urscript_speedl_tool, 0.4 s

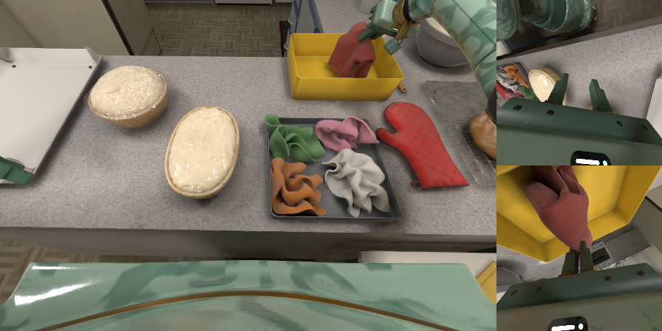R 340 345 629, -20 76 62, -96 -27 1, 5. L -372 297 158, 35 94 1, -83 30 47, 40. Base. Head 0 60. Camera 500, 0 87 50, 100 0 0

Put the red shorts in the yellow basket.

speedl(in_tool([0.051, 0.055, 0.065, 0.12, 0.00, -0.11]), a=5) # right
rq_move(245) # right
speedl(in_tool([0.000, 0.000, 0.000, 0.00, 0.00, 0.00]), a=5) # left
rq_move(163) # left
set_base([0.000, 0.000, 0.000])
set_head([0.00, 0.00])
